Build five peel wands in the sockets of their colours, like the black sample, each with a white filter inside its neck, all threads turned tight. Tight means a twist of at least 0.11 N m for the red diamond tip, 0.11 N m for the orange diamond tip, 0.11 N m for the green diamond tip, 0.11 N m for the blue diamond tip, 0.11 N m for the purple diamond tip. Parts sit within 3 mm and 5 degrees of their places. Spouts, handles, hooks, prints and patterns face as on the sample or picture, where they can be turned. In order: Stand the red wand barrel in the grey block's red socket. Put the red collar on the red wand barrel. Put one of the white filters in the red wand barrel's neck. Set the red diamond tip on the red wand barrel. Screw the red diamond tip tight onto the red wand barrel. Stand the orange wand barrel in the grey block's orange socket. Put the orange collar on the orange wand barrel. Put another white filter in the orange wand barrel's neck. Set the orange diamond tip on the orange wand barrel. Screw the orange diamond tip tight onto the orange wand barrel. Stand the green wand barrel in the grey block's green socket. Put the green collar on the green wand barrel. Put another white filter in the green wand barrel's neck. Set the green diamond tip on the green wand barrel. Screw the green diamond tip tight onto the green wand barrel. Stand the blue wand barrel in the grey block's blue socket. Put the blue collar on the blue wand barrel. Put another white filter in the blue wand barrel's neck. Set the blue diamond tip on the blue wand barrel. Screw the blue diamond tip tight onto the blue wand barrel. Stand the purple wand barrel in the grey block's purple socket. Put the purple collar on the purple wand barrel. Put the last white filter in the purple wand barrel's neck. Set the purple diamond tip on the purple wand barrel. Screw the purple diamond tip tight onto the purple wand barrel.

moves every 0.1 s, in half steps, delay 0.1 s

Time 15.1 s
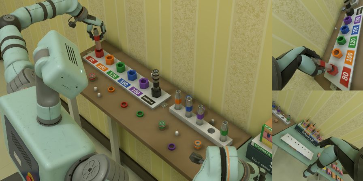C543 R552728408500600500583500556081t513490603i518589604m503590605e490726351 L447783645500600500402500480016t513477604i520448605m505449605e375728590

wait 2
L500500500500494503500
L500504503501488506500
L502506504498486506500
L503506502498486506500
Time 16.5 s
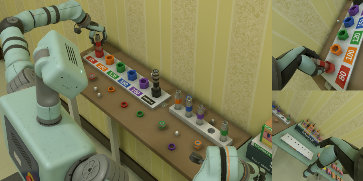C543 R552728408500600500583500556081t513490603i518589604m503590605e490726351 L448792646495600499405495469016t513478604i520448605m505450605e377732591

hold
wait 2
Lt501491498
Lt501493498i499506498
L500498497500498500500t500498500i500502500
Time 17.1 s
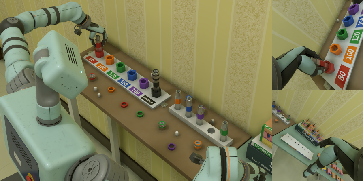C543 R552728408500600500583500556081t513490603i518589604m503590605e490726352 L448793646495600499405495469016t513478604i520448605m505450605e377732591

Lt500501500i500499500m500499500
L498498499500498500500t500501500i500499500m500498500
Lt501502500i500498500m500497500
Lt501502500i500497500m500497500
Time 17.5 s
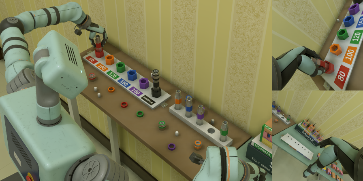C543 R552728408500600500583500556081t513490603i518589604m503590605e490726352 L448793646495600498405495468018t513479604i520447605m505449604e377732591

L498496499t500506500i500493500m500492500
L498490499500502500500t500510500i500488500m500487501
L500484497500504500500t499514500i500484500m500483501
L501482488t500509500
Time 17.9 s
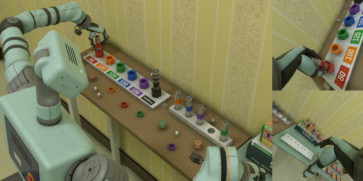C543 R552728408500600500583500556081t513490603i518589604m503590605e490726351 L448793646495600498405495468031t513484604i520440605m505441605e377732591

L507484475501502498500
L516488452501504498500t500501500m500497500
L523494430501504498500
L528498413
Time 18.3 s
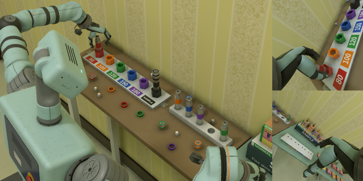C543 R552728408500600500583500556081t513490603i518589604m503590605e490726351 L450790641496600499405495471052t513493604i520428605m505429605e375729590

L532500401500504497500
L533502397
L533504400498504499500
L533504400498504499500
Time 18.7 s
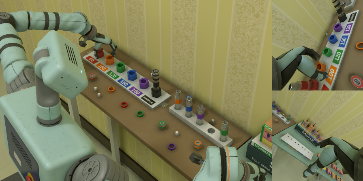C543 R552728408500600500583500556081t513490603i518589604m503590605e490726352 L457791620497600500404497473052t513493604i520428605m505428605e372723587

L533506400500504497500
L533506400500504497500
L533506400498504499500
L532506401498504499500
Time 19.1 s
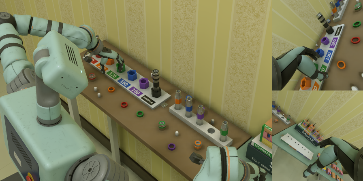C543 R552728408500600500583500556081t513490603i518589604m503590605e490726352 L464792598498600501403498476052t513493604i520428605m505428605e373725588

L532508401500504497500e534532518
L530512407500504497500e543534520
L526512419e541540519
L520512440498502499500e538540513
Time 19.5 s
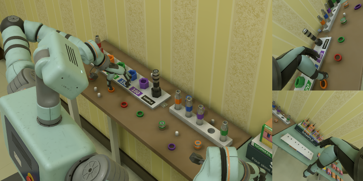C543 R552728408500600500583500556081t513490603i518589604m503590605e491726352 L471795577499600501402499479052t513493604i520428605m505428605e380731592

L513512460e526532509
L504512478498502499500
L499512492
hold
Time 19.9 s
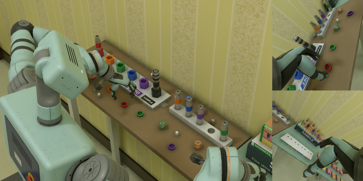C543 R552728407500600500583500556081t513490603i518589604m503590605e490726352 L475798567500600500402500480052t513493604i520428605m505428605e386738594

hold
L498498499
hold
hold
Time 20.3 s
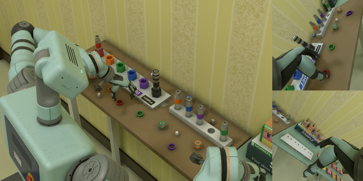C543 R552728407500600500583500556081t513490603i518589604m503590605e490726352 L475799567500600500402500480052t513493604i520428605m505428605e386739594

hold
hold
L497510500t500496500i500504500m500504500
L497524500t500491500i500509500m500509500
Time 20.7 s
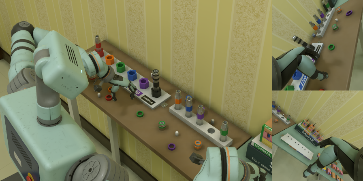C543 R552728407500600500583500556081t513490603i518589604m503590605e490726352 L475799567500600500402500480052t513493604i520428605m505428605e386739594

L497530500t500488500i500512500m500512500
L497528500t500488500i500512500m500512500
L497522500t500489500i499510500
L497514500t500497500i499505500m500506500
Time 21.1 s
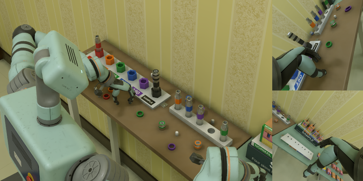C543 R552728407500600500583500556081t513490603i518589604m503590605e490726352 L475805567500600500402500480031t513483605i521439605m505439606e386743594

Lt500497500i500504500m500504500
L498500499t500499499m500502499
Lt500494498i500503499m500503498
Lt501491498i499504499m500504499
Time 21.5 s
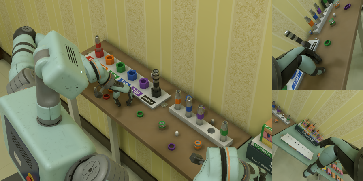C543 R552728407500600500583500556081t513490603i518589604m503590605e490726352 L475807567500600500402500480020t513478605i520445605m505445605e387745594

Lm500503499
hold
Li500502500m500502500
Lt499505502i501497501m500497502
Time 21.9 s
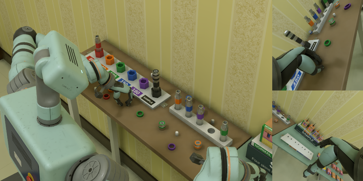C543 R552728407500600500583500556081t513490603i518589604m503590605e490726352 L475807567500600500402500480007t514469603i519449604m505449604e387745594

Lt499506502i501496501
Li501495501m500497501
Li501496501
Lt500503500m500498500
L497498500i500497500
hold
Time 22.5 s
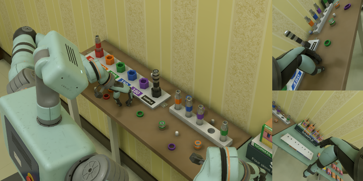C543 R552728407500600500583500556081t513490603i518589604m503590605e491726352 L475807567500600500402500480015t513474604i520446605m505447605e387745594

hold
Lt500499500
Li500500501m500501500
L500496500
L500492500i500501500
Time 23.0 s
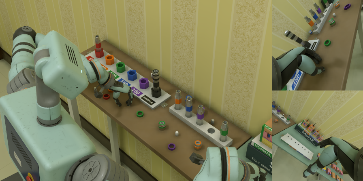C543 R552728407500600500583500556081t513490603i518589604m503590605e490726352 L475807567500600500402500480018t513475604i520444606m505446605e386744594

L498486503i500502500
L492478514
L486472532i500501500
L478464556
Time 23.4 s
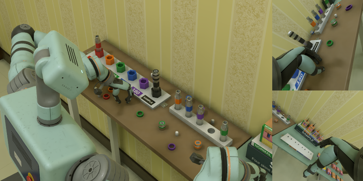C543 R552728407500600500583500556081t513490603i518589604m503590605e490726352 L474804570500600500402500480016t513475604i520446606m505446605e385742594

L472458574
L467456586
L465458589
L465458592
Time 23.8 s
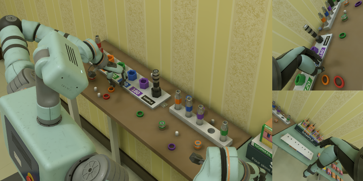C543 R552728407500600500583500556081t513490603i518589604m503590605e490726352 L469797584500600500402500480016t513475604i520446606m505447605e377729591

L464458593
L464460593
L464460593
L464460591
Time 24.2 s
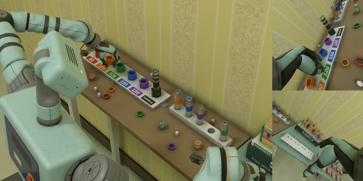C543 R552728408500600500583500556081t513490603i518589604m503590605e490726352 L461787607500600500402500480016t513475604i520446606m505447605e371721586

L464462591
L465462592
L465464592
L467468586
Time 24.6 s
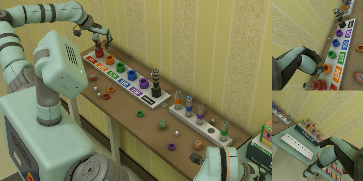C543 R552728408500600500583500556081t513490603i518589604m503590605e490726352 L453779628500600500402500480016t513475604i520446606m505447605e370720586

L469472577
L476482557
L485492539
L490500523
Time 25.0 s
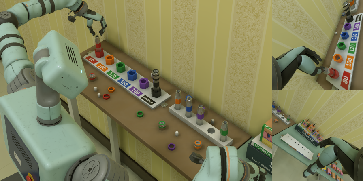C543 R552728408500600500583500556081t513490603i518589604m503590605e490726352 L448775642500600499402500480016t513475604i520446606m505447605e374724589

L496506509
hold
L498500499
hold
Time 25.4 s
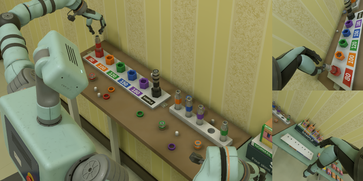C543 R552728408500600500583500556081t513490603i518589604m503590605e490726352 L447776646500600500402500480016t513475604i520446606m505447605e375726590

hold
L499498492500508500500t500503500i500497499m500497500
L501500483500518500500t500509500i500492499m500491500
L503504470500528500500t500514500i500486500m500486500
L505510454500534500500t500516500i500485500m500484500
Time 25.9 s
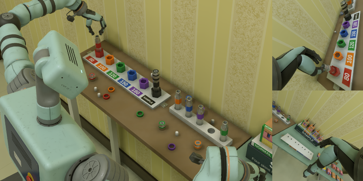C543 R552728408500600500583500556081t513490603i518589604m503590605e490726352 L447776644500600500401500486021t513478604i520443605m505444605e375726590

L508516430500536500500m500489500
L513520410498538499500
L515524398498538499500i500498500
L514528395500538500500
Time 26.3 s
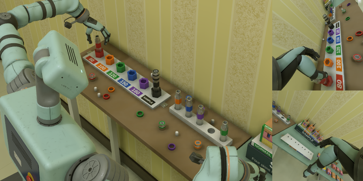C543 R552728408500600500583500556081t513490603i518589604m503590605e490726352 L449780630500600500401500513051t513493604i520429605m505429605e373725588

L514528395498538499500
L515528394498538499500
L515530394497538500500
L514530395497538500500e508508506
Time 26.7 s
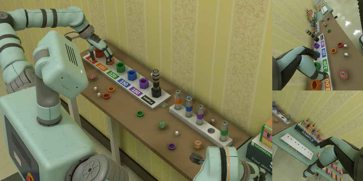C543 R552728408500600500583500556081t513490603i518589604m503590605e491726352 L453787607500600501409500541053t513494604i520428605m505428605e371723587

L512532401498538499500
L513530414500536500500
L510526434500530500500
L505520456498524499500
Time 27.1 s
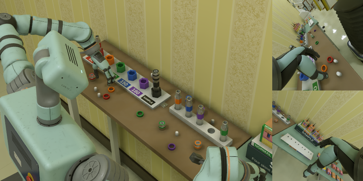C543 R552728408500600500583500556081t513490603i518589604m503590605e491726352 L456794586500600500424500565053t513494604i520428605m505428605e373726589

L501516478498516499500
L500512490500510500500
L498506496
hold
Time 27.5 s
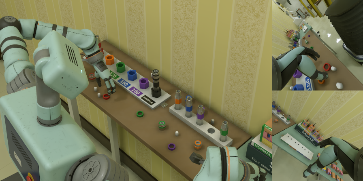C543 R552728408500600500583500556081t513490603i518589604m503590605e491726352 L457799580500600500433500574053t513494604i520428605m505428605e375730590

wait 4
L497498500
hold
hold
hold
L500512500t500493500i500506500m500506500
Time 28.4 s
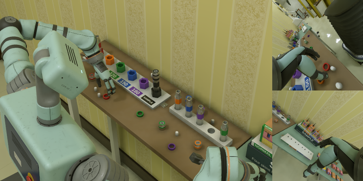C543 R552728408500600500583500556081t513490603i518589604m503590605e491726352 L457799580500600500433500575053t513494604i520428605m505428605e375730590

L499524502499502502500t500488500i500512500m500511500
L499530502t500487500i500512500m500512500
L498528499t500489500i500512500m500512500
L498522499t500491500i500505500m500505500
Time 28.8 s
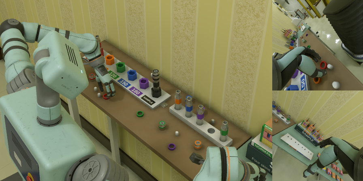C543 R552728408500600500583500556081t513490603i518589604m503590605e491726352 L457805580499600499434500575031t513483604i520439605m505439605e377734591

L498514499t500498500i500505500m500505500
Li500503500m500503500
L498500499t500498499i499502499m500502499
Lt501493498i499503499m500503499
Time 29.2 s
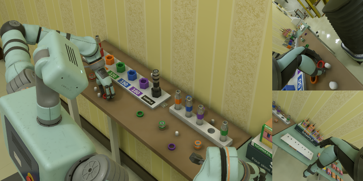C543 R552728407500600500583500556081t513490603i518589604m503590605e490726352 L457807580499600500434500575023t513480604i520444605m505444605e377736591

Lt501492498
hold
hold
L498494499m500503499
L498486503500498500500
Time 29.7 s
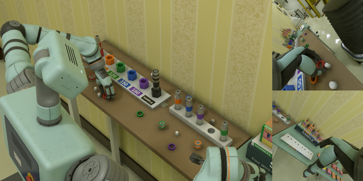C543 R552728407500600500583500556081t513490603i518589604m503590605e491726352 L457807580499600500434500575021t513478604i520444605m505444605e377736591

L495476514500492500500i500504499
L492470527500482500500
L490462550500472500500
L488456569500466500500
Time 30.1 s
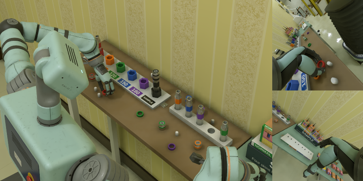C543 R552728408500600500583500556081t513490603i518589604m503590605e490726352 L456803584499600500429500570021t513478604i520444605m505444605e375732591

L485452582501464498500
L485450589501462498500
L485450589500462500500
L485452589500464500500
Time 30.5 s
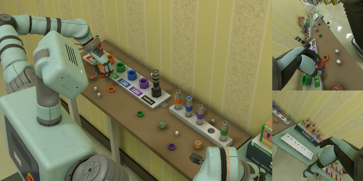C543 R552728408500600500583500556081t513490603i518589604m503590605e491726352 L454794601500600499413500549021t513478604i520445605m505444605e372726588

L484454591500464500500
L484454591502462501500
L484454591503462500500
L484456591503462500500
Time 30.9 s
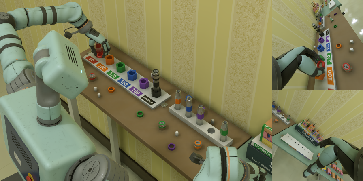C543 R552728408500600500583500556081t513490603i518589604m503590605e491726352 L451784621500600499403500522021t513478604i520445605m505444605e372724588

L484462584502462501500
L487468573502464501500
L490478556503470500500
L494490538503476500500
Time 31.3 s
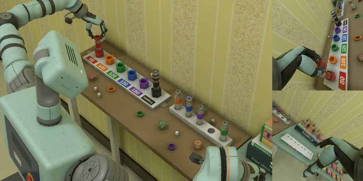C543 R552728408500600500583500556081t513490603i518589604m503590605e490726352 L448776640500600499400500494021t513478604i520445605m505444605e374725589

L496500522500482500500
L497506508500490500500t500496500i499502500m500502500
hold
L498500499
